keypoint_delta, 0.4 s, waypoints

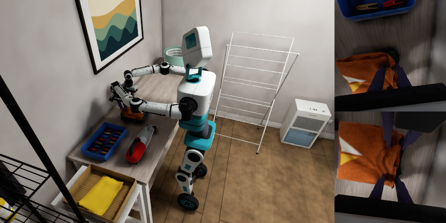R -323 1013 1405, -3 100 -2, -94 -2 34, 33. L -363 1012 1302, 6 98 20, -94 -1 35, 33. Base. Camera 1111, 0 62 78, 100 0 0

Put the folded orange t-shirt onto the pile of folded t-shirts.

R498500501501501500491499504 L498502501491499504501501500 B500500500
